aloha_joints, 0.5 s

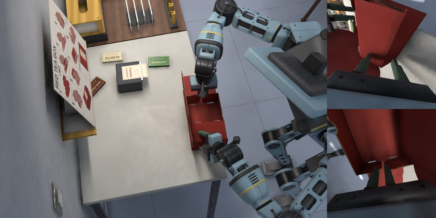R joints 132 43 -93 110 -83 90 -19, 490 -187 874, 0 0 -100, 100 -7 0, 16. L joints 108 42 -74 114 75 -48 78, 544 35 884, 34 -70 -63, 4 68 -73, 58. Torso joints 304. Base. Camera 766 784 2468, -5 -51 -86, -98 18 -5
[1.877, 0.734, -1.297, 1.988, 1.310, -0.846, 1.357, 0.53, 2.311, 0.754, -1.627, 1.921, -1.454, 1.579, -0.337, 0.15, 0.304, 0.000, 0.000, 0.000]

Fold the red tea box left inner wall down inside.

[2.104, 0.458, -1.493, 1.920, 1.116, -1.312, 1.516, 0.46, 2.290, 0.756, -1.640, 1.922, -1.469, 1.559, -0.341, 0.17, 0.303, 0.000, 0.000, 0.000]
